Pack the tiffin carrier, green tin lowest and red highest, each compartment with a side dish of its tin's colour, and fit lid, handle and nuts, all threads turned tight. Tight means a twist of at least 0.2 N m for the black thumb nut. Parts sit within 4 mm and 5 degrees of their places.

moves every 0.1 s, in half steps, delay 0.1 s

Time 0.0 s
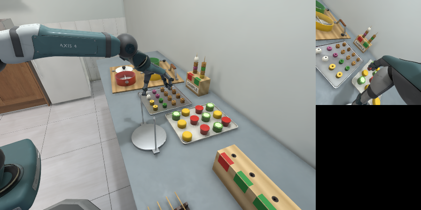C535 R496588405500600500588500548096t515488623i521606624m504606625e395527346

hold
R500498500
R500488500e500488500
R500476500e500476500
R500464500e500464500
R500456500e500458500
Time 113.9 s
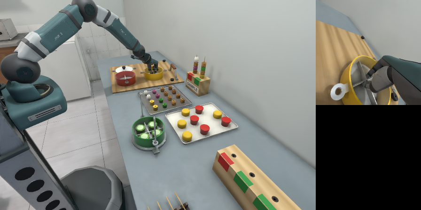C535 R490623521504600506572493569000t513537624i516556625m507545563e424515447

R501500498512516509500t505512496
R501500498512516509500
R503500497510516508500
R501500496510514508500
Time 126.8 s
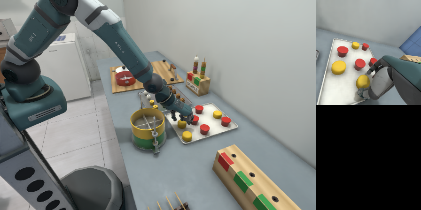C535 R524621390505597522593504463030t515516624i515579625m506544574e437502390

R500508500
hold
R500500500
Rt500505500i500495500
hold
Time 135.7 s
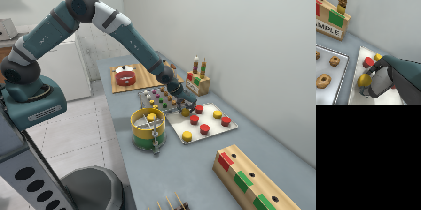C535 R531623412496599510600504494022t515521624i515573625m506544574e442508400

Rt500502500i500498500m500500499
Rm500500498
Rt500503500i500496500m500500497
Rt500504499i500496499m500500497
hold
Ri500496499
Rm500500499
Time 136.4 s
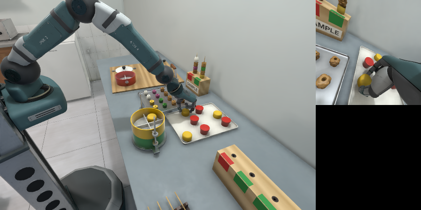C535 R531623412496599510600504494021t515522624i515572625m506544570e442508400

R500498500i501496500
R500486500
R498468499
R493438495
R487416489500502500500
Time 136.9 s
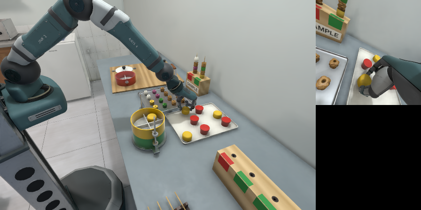C535 R531619412496599510600504494020t515522624i515572625m506544569e440506400

R480404480500504500500
R469408469500506500500
R454418457500508500500
R443432447499508502500
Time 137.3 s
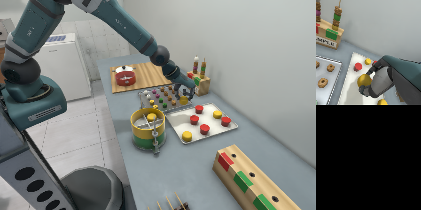C535 R526600407497599511600504491020t515522624i515572626m506544569e430495398

R434452437499510502500
R430468431499514502500
R427482428500516500500
R425492427500516500500
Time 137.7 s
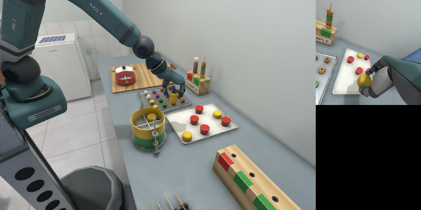C535 R512590394498599511598504482020t515522624i515572626m506544569e416484393

R423498426499516502500
R424500424499518502500
R424500424499518502500
R427500428499518502500
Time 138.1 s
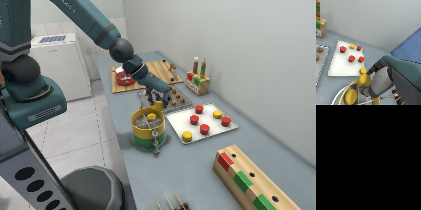C535 R496590380500599511595504470020t515522624i515572625m506544569e405478390

R437504436499516502500
R450508447499514502500
R468514465500510500500
R486516482
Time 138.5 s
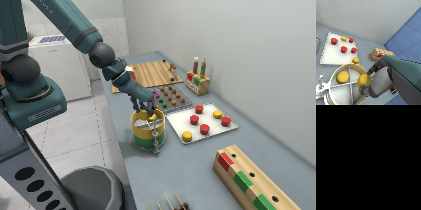C535 R484591368500599511591504460020t515522624i515572626m506544569e397475388

R495512492
R499504497499500502500
Rt501503500
hold
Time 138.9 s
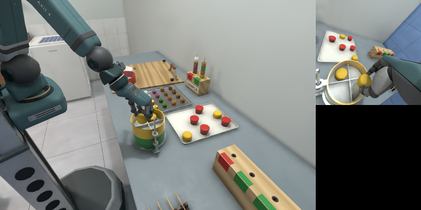C535 R483593367500599511591504459020t515522624i515572626m506544569e397476387

R501502498
R501512498
R501524498
R500538500
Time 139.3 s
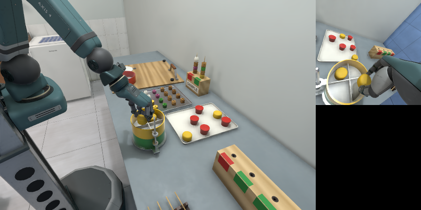C535 R483595367500599511591504459020t516522624i515572625m506544569e398476387

R500544500
R500542500
R500536500
R500528500
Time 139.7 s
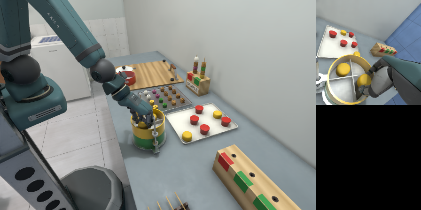C535 R483603367500599511591505459020t516522624i515572625m506544569e404479385

R500518500i500498500
R499510502t500501500i500499500
R500502500t500499500i500501500
Rt500496500i500503500
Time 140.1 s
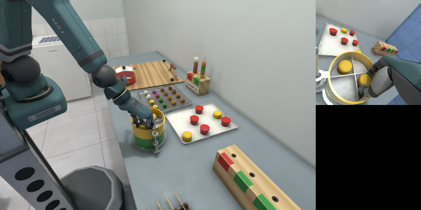C535 R483607367500599511591505459021t516522624i515572626m506544569e408480384

Rt500496500i500504500
hold
Rm500500502
Rm500500503
hold
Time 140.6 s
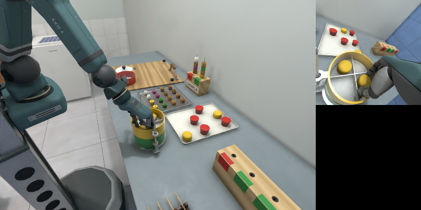C535 R483606367500599511591504459027t515518624i515576626m506544570e408480384

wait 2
Rm500500501
hold
Rm500500501
Rm500500501
R500498500
R499486502
R499468502
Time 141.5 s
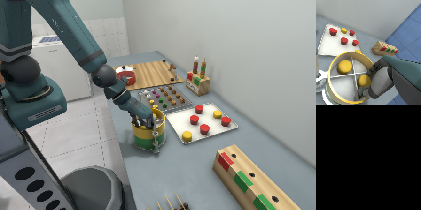C535 R483606367500599511591505459027t515518624i515576626m506544574e408480384

R500438504500498500500
R504414512500496500500t500498500i500502500
R508404524498492499500
R513408539497486501500t500498500
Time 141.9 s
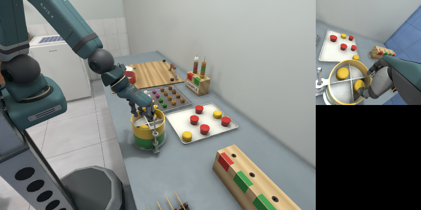C535 R484592368500599511592504460028t515517624i515577626m506544574e399476387

R522428562497478503500
R528454585495470502500
R527478600495466502500
R524492607495464502500
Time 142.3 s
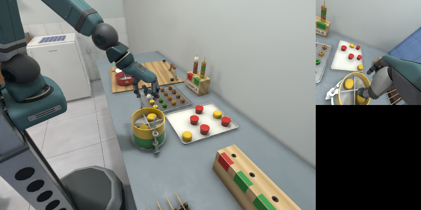C535 R488579382498600507597504477030t515516624i515578626m506544574e390474391

R514500610494464500500
R506502614494464500500
R497502614496464500500
R490502616496464500500
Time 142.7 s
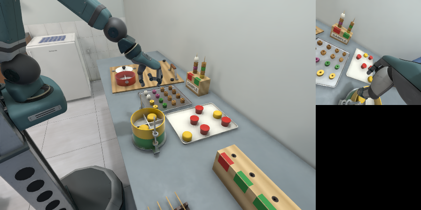C535 R490578403496600501600504502030t515516624i515578626m506544574e392474395

R487502615496464500500
R485502614494464498500
R482502615494464498500
R480502614496466499500
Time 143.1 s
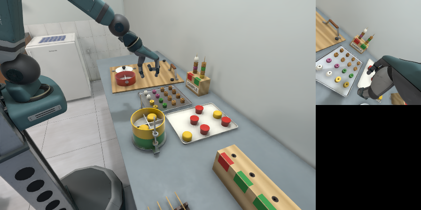C535 R488578425497600495596505528030t515516624i515578626m506544574e393474399

R480506610496468500500
R481512602496470499500
R486530578496478499500
R490544550498486499500
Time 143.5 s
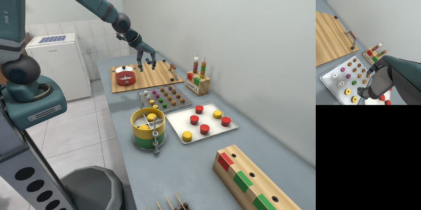C535 R485580445499600491587506548030t515516624i515578626m506544574e395475404

R495542526
R496528511500498500500
R496514505
hold
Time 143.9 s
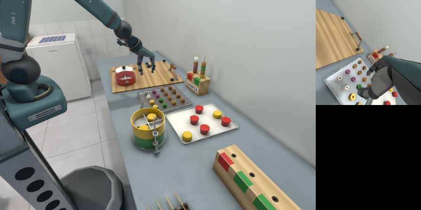C535 R484587450499600490585506552030t515516624i515578626m506544574e400477407

hold
R500500500
B500500499
B500500489
B500500471
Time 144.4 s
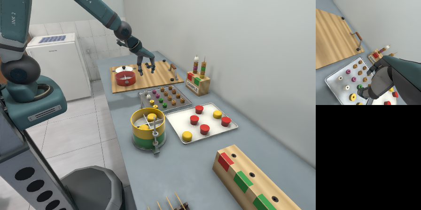C535 R484588450499600490585506552030t515516624i515578626m506544574e400477408

R503500499 B500500453
R503500497 B500500442
B500500442
B500500450
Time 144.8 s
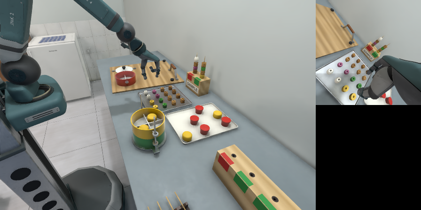C535 R491588435498600490591506542030t515516624i515578626m506544574e403477403

B500500468
R499500502 B500500485
B500500488
B499500474
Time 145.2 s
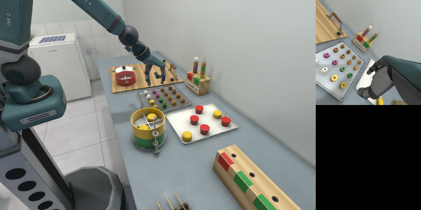C535 R495588421497600491594506532030t515516624i515578626m506544574e404477399

B498500455
B498500441
R499500497 B498500434
B498500430
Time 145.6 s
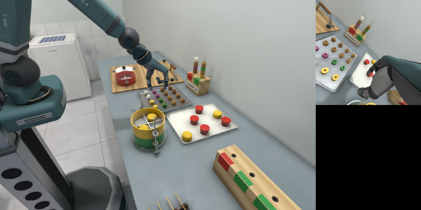C535 R498588406496600491597506522030t515516624i515578626m506544574e405477393

B498500432
B499500439
B499500451
B499500466
